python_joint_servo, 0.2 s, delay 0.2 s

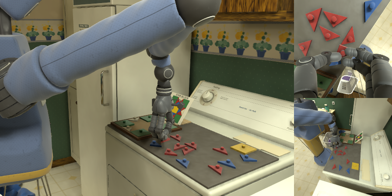R joints 122 32 -117 127 -68 16 -37, 600 -114 63, 0 -1 -100, -78 -63 0, 4, tips 0 -15 159, 15 13 160, -15 9 159. Torso joints 647. Base. Camera 153 -1168 523, 33 91 -25, 94 -33 1
arm.servo_j([2.126, 0.555, -2.036, 2.215, -1.180, 0.276, -0.648])
arm.gripper.move(0.004)
arm.move_thumb(0.000, -0.015, 0.159)
arm.move_index(0.015, 0.013, 0.160)
arm.move_middle(-0.015, 0.009, 0.159)
torso.move(0.647)
base.move(0.000, 0.000, 0.000)

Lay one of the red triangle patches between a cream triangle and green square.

arm.servo_j([2.074, 0.388, -1.940, 2.180, -1.173, 0.288, -0.160])
arm.gripper.move(0.001)
arm.move_thumb(0.000, -0.013, 0.158)
arm.move_index(0.015, 0.010, 0.159)
